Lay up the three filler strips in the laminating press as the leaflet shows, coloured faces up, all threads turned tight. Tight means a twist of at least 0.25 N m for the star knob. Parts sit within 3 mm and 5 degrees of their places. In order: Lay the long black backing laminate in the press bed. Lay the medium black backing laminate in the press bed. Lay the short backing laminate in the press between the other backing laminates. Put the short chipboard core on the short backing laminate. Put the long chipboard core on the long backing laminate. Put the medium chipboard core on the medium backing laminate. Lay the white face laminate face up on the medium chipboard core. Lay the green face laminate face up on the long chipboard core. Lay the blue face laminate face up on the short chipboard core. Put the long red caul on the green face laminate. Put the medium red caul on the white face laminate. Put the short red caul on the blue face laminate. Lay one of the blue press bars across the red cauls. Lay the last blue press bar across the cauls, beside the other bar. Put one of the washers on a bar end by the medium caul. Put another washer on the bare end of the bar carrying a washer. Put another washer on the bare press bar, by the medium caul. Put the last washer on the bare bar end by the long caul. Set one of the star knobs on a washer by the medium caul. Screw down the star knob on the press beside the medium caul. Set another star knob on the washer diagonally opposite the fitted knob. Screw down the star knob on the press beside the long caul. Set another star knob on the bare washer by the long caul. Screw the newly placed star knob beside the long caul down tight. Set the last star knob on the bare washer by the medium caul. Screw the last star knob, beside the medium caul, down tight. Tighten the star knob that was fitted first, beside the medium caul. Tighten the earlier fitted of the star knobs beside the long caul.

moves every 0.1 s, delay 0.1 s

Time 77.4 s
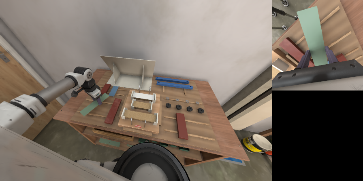C546 R440623340499600501425499566050e419552253

R563493481499527499500
R564493481499527500500
R564495481500527500500
R564497481500527499500
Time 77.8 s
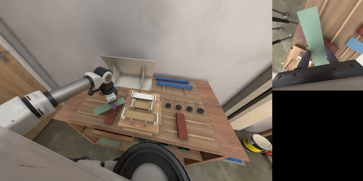C546 R467620332499600500457499590050e421549258

R564498480499527499500
R563500480499527499500
R557504482500525499500
R550508485500522499500
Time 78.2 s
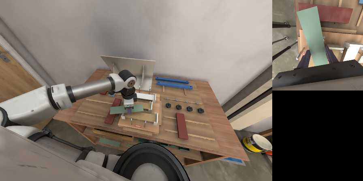C546 R495620324499600500497500600050e424548273

R535510489500516500500
R520511494500510500500
R508507497500505499500
R502503499
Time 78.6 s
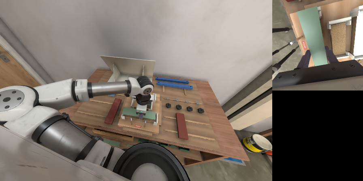C546 R508624320499600501518499598050e428549283

hold
hold
hold
hold
R501505500499500500500
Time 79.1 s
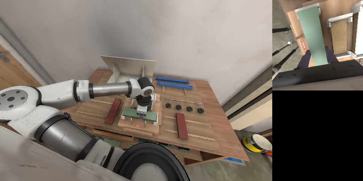C546 R508625320500600501518499598050e428550282

R502511500
R501513500
R500511500
R500506500500499500500
